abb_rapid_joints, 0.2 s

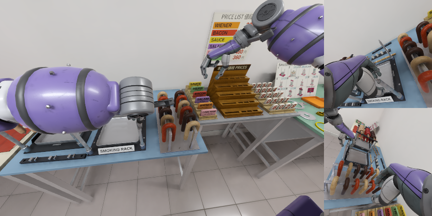R joints 127 75 -80 81 112 -81 -36, 509 -401 1116, 0 0 -100, 71 71 0, 30, tips 15 24 124, 24 70 125, 7 69 125, -10 40 66. L joints 122 13 -95 114 54 -97 103, 474 -49 998, 7 5 -100, -99 -7 -7, 33, tips 15 -23 124, 24 -70 125, 7 -71 126, -10 -40 66. Torso joints 422. Base. Camera 169 -31 1313, 71 -28 -64, -37 -93 0
T_ROB_R: MoveAbsJ [127.5,74.8,-80.0,81.1,111.9,-80.6,-36.3], vmax, fine, tool0;
T_ROB_R: g_MoveTo 30.1;
T_ROB_R: Set_thumb [15.0,24.3,124.0];
T_ROB_R: Set_index [24.2,69.5,125.0];
T_ROB_R: Set_middle [6.7,69.2,125.3];
T_ROB_R: Set_ring [-10.0,40.5,66.0];
T_ROB_L: MoveAbsJ [122.4,13.4,-95.2,113.6,54.2,-96.8,103.0], vmax, fine, tool0;
T_ROB_L: g_MoveTo 32.9;
T_ROB_L: Set_thumb [15.1,-22.9,124.3];
T_ROB_L: Set_index [23.8,-70.4,125.3];
T_ROB_L: Set_middle [6.8,-71.3,125.6];
T_ROB_L: Set_ring [-9.8,-40.3,65.5];
Set_torso [422.1];
Set_base [0.0,0.0,0.0];

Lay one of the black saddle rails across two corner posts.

T_ROB_R: MoveAbsJ [127.5,74.8,-80.0,81.2,111.8,-80.6,-36.2], vmax, fine, tool0;
T_ROB_R: g_MoveTo 30.2;
T_ROB_R: Set_thumb [15.1,25.1,123.9];
T_ROB_R: Set_index [24.2,69.6,125.5];
T_ROB_R: Set_middle [6.6,69.4,125.4];
T_ROB_R: Set_ring [-10.0,40.5,65.8];
T_ROB_L: MoveAbsJ [125.1,14.9,-91.3,114.5,58.2,-99.0,100.5], vmax, fine, tool0;
T_ROB_L: g_MoveTo 33.0;
T_ROB_L: Set_thumb [15.3,-23.3,124.3];
T_ROB_L: Set_index [23.8,-70.4,125.2];
T_ROB_L: Set_middle [6.8,-71.4,125.5];
T_ROB_L: Set_ring [-9.8,-40.6,65.6];
Set_base [-0.1,0.0,0.0];
